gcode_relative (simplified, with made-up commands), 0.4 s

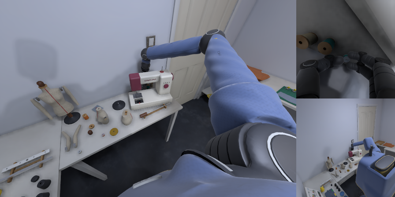R 890 -376 789, 14 8 -99, -47 88 0, 8, tips 0 -16 158, 15 15 160, -15 14 160. Base. Camera 130 -45 1431, 63 -33 -70, -46 -89 0

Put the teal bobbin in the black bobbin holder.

G91 G1 X-3.2 Y0.4 Z15.2 A-1.6 B2.1 C-0.5 S0.0
